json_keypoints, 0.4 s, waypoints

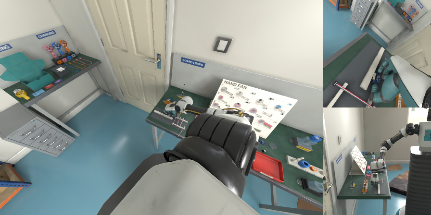R 326 -470 801, 0 -1 -100, 96 29 0, 22, tips 16 21 106, 17 71 107, 6 44 75, -10 40 66, -22 39 60. Base. Head -48 52. Camera 39 -61 1540, 41 -45 -79, -74 -67 0
{"arm": {"points": [326.2, -469.0, 920.9, 306.1, -476.0, 801.0, 346.0, -463.9, 800.9], "thumb": [16.2, 20.7, 106.5], "index": [16.8, 71.1, 107.4], "middle": [6.5, 43.6, 74.6], "ring": [-9.7, 40.2, 66.0], "little": [-21.5, 39.2, 59.8]}, "base": [0.0, 0.0, 0.000], "head": [-0.838, 0.908]}

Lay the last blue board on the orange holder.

{"arm": {"points": [325.5, -469.2, 918.7, 307.2, -475.4, 798.7, 344.8, -464.0, 798.8], "thumb": [16.1, 18.9, 106.3], "index": [18.1, 62.9, 108.0], "middle": [6.5, 43.6, 74.7], "ring": [-10.4, 40.2, 66.4], "little": [-21.3, 39.2, 60.3]}}
